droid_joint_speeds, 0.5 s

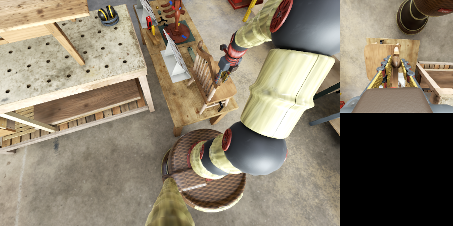R joints 28 0 34 106 0 39 142, 438 -214 515, 0 0 -100, -17 98 0, 27. Torso joints 330. Base. Camera 31 178 1236, 35 -8 -93, -23 -97 0

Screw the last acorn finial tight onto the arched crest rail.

[0.00, 0.00, 0.00, 0.00, 0.00, 0.00, 0.85, 1.00, 0.000, 0.000, 0.000, 0.000]
